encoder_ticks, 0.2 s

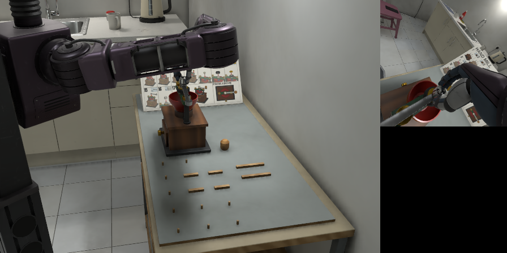R joints 103 47 -103 101 120 -55 -39, 474 -86 240, -1 -1 -100, 10 99 -1, 25, tips 13 20 104, 20 58 105, 6 58 105, -8 34 55, -18 33 50. Torso joints 684. Base. Camera -318 -889 656, 63 62 -46, 70 -72 0
3219,2584,874,3200,3417,1425,1601,25,13,20,104,20,58,105,6,58,105,-8,34,55,-18,33,50,684,0,0,2048

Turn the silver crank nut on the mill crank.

3180,2555,920,3132,3482,1330,1431,17,13,24,104,20,53,105,6,53,105,-8,34,56,-18,33,50,684,0,0,2048
